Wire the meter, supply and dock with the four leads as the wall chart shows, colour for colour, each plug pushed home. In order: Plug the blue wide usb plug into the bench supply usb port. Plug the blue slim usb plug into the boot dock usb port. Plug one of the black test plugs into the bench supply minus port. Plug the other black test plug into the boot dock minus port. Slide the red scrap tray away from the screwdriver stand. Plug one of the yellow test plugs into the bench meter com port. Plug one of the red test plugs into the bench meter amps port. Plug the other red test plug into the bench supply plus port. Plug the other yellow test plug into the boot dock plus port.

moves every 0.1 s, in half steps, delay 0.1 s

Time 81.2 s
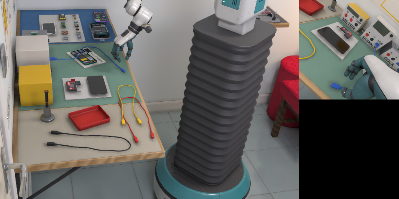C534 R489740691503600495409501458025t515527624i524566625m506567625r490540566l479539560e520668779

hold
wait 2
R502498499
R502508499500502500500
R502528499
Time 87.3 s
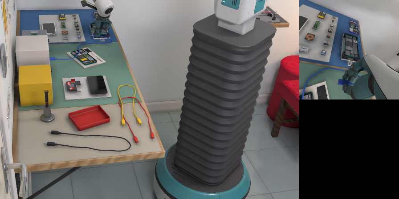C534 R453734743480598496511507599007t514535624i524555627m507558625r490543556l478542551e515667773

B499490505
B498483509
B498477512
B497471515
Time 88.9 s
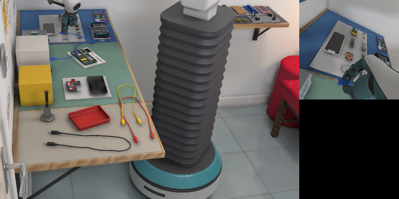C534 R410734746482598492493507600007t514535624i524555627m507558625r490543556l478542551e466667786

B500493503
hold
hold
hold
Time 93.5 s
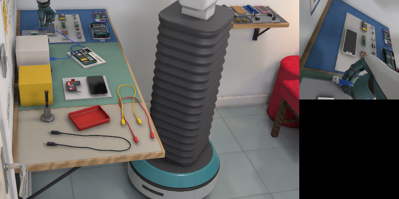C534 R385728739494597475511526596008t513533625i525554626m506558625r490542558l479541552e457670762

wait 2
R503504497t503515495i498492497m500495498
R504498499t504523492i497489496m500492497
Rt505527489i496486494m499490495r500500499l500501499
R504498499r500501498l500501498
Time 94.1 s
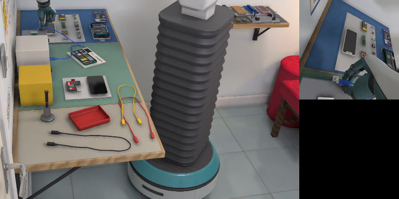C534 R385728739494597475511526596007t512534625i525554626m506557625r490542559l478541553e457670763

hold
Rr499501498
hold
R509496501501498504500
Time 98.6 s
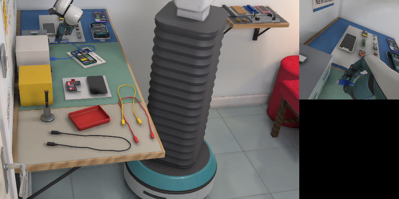C534 R405742735469595495483500599006t512535624i525553626m505557625r489543556l478542551e448650770

hold
hold
hold
hold
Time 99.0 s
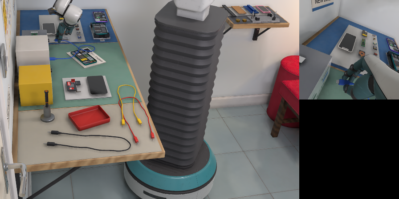C534 R405742736469595495483500599006t512535624i525553626m505557625r489543556l478542551e448648769

R492498496500510494500
R483498495497520486500
R481500494495526481500
R481498494495524481500
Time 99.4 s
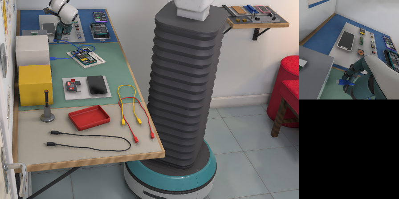C534 R403742736475597496492502600006t512535624i525553626m505557625r489543556l478542551e449654771

R484498491498524482500
R486496490498524484500
R491496493500516489500
R494496496
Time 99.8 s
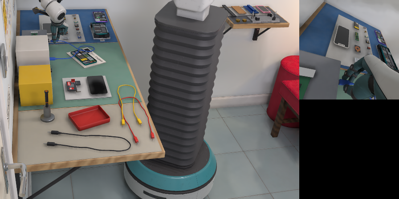C534 R400742734487599497509504599006t512535624i525553626m505557625r489543556l478542551e451666767

R497496499503500501500
R497496499
R497496499
R496496499503500501500
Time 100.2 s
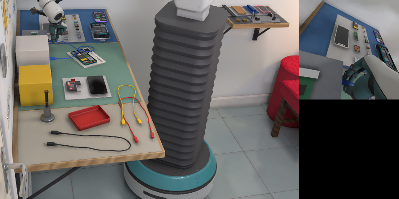C534 R399742734488599498510503599006t512535624i525553626m505557625r489543556l478542551e452669765

R495496498
R494496496503500501500
R499496496503500501500
hold
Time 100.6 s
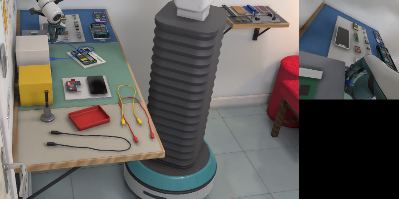C534 R397742734488599500510501599006t512535624i525553626m505558625r489543556l478542551e452671764

hold
hold
R497496497501500502500
R494494494503500501500
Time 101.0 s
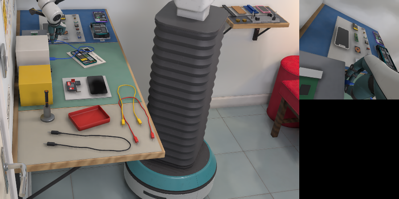C534 R397742734487599501510501599006t512535624i525553626m505558625r489543556l478542551e452671763

R490494491505500502500
R489494487505498502500
R490496489503498503500
hold
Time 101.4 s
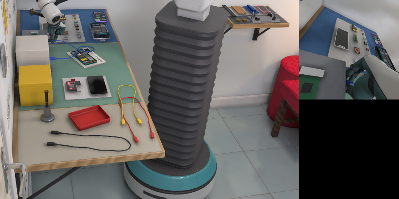C534 R397742733487599504511497599005t511536624i526555626m505559625r489543556l478542551e452673761

hold
hold
R488494490
R486494486501498504500
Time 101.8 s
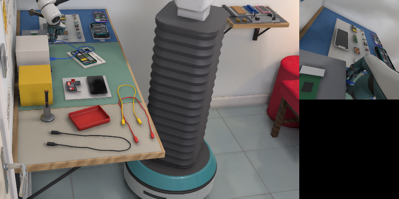C534 R397742733487599505511497599005t510537623i526555626m505559625r489543556l478542551e453674760

R483494483
R483496483502498506500
R481494483
R484496485499498504500
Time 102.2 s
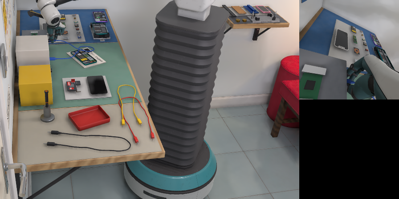C534 R397742732487599507511495599005t510539623i526556627m504562626r489543556l478542551e453676758

R483494489
hold
hold
hold
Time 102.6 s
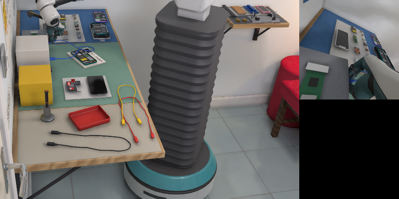C534 R396742731487599507511494599003t505541622i525553626m504565627r489543556l478542551e453676757

hold
R492494490
R498496490
R503496490
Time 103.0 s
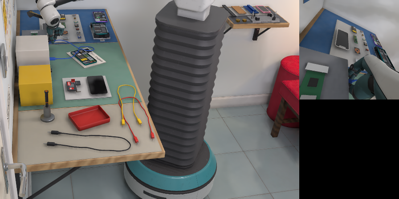C534 R396742731487599507511495599003t506541622i526553626m505564627r489543556l478542551e453676757

R507494491
R511494494
R516494498
R521496505t509518494i495487495m501485494l500500499
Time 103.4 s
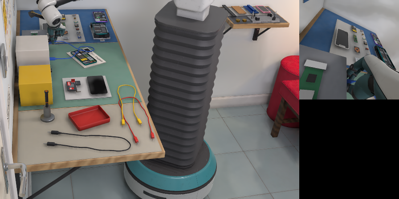C534 R397742730486599506510495599004t508539622i526554626m505563626r489543556l478542551e453676759

R522496509501498502500t508514496i496489496m501488495
R519496512498490507500
R517496513496482512500i496490496m499488495
R518496515495476515500
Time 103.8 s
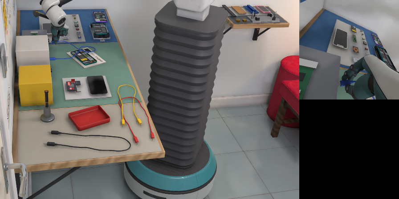C534 R401742732482598505506496600005t508537623i526553626m507561626r489543556l478542551e453673763

R518496515495476515500t508519494i496489496m499488495
R518496515495476517500t509522492i496488495m499487494
R517496511497478514500t509524490i496486494m499486493
R513498506496484508500t509522492i496487495m499487494
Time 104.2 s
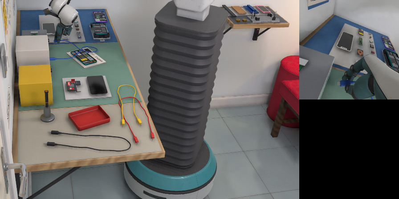C534 R404742735471596498490499599005t508537624i525553626m506561626r489543556l478542551e450659771

R507498502499494503500t509524490i496486494m499486493
R502496499t508517494i496490496m499489495
hold
hold
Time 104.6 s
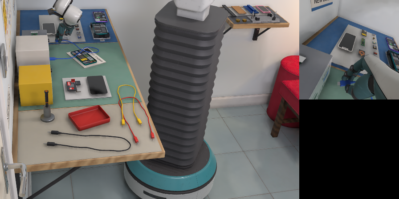C534 R405742735469595495485500599005t508537624i525553626m506561626r489543556l478542551e449652771

hold
R494498506502502493500t508516495i497490496m500490496
R486498516503502484500t508514496i497491497m500491497
R478498523501504480500t507512497i498492497m500492497
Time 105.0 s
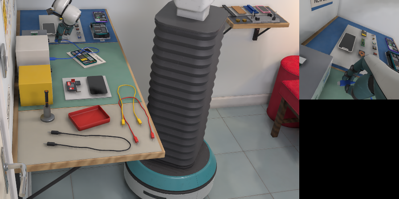C534 R404742736472596496486500599006t509536624i524553626m506560626r489543556l478542551e449652771

R473496527502504482500t507511497
R470498528502504482500t506511497i498492497m500493497
R470498528502502482500t506511497
R472498523t505510498m500494498
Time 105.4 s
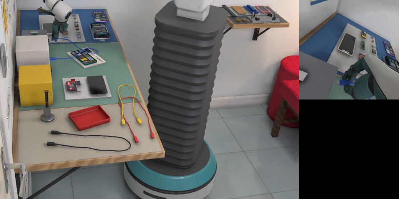C534 R398743742485599498488500599007t511535624i525554626m506559626r489543556l478542551e449653771

R474498516i498493498
R477498506m500495498l501500501
R480496499
R491496493t504510497r500500501
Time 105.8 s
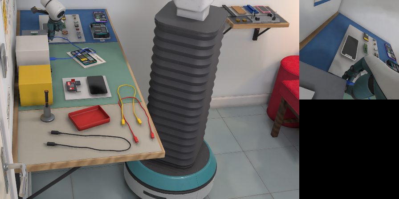C534 R393743744488599498488500599007t511535625i525554627m506559626r489543556l478542551e450657771

R500496489
R507496489
R507496489
R507496489
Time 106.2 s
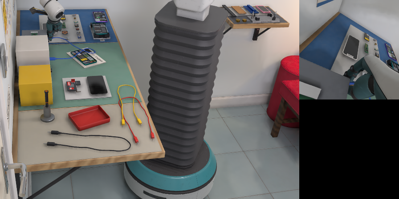C534 R392743743488599498488500599007t511535625i525554627m506559626r489543557l478542551e450660770

R506496487500500500500
Rt502511497i497491496
Rr500500499
R502496495t500512496i496489496
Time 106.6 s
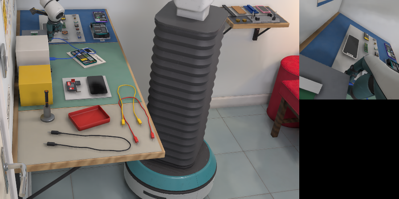C534 R393743742488599499489500599008t514535625i526556627m506558626r489543557l478542551e451662769

Rt499512496
hold
Rt500517494i496484494m500493497
R501496497t501524490i495481492m500489495
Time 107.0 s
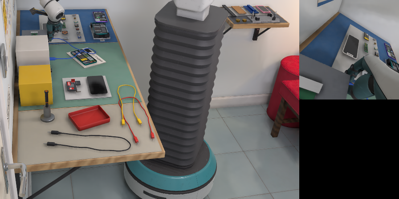C534 R393743741488599499489500599007t513535624i525557627m506559626r490543556l478542551e451662769

R502496499t501525490
Rm499489495
R504496499i492483493
R503494503t505525490i492485494m498487494
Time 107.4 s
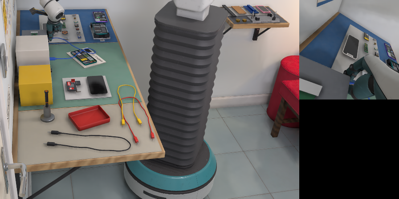C534 R392743742488599499489500599005t512537624i528555626m507559626r490543556l478542551e451662769

R509494507
R520494510
R529494504499498504500t506518494i498487495m501491496r500500499l500500499
R537494495500498511500
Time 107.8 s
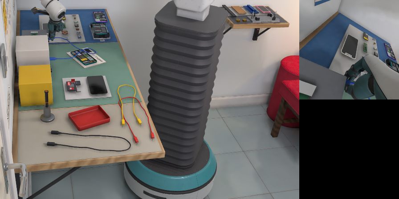C534 R395743743487599499488500599006t511537624i523556627m505559626r490543556l478542551e450658770

R541494483499498515500t506519493i498486495m500490495
R541494472498498518500t506518494m499491496
R535492466496496518500i496488496
R528492466496496518500
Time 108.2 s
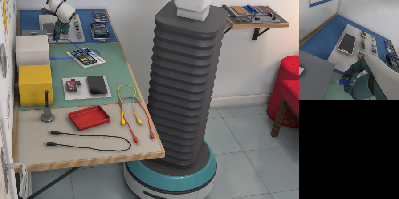C534 R402743739476597497487500599006t511536624i526554627m505559626r490543556l478541550e448650770

R521494475498498513500
hold
hold
hold
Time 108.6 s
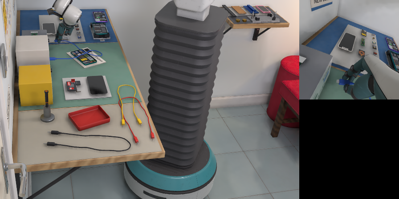C534 R404742736469595495485500599006t511536624i524555627m505559626r490543556l478541550e449652771

R502496499
hold
R495496498499508496500
R486496497499516492500
R483496493498522488500
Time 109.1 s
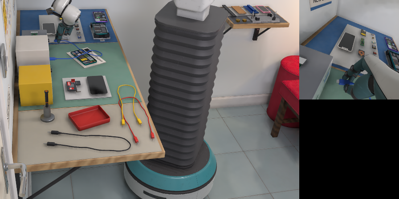C534 R404742735471596496489501599006t511536624i524555627m505559626r490543556l478541550e449653771

R484496491498522488500t505520493i497486495m500490496
R484496491498522488500t505519494i497487495
R487496492498520490500t506521492i496486494m500489495
R490496495500512494500t506520493i496487495m500490495
